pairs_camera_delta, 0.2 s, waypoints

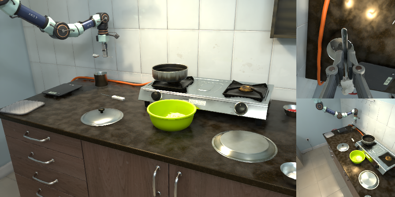R -283 -291 1768, 4 94 35, -19 35 -92, 6. Base. Camera 552, -4 -94 -35

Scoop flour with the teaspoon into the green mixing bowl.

position x=-1 y=-37 z=-13 rotation rx=-0.1 ry=+0.0 rz=+0.1 grip=-6 | base forward=+0 left=+0 turn_left=+0.0
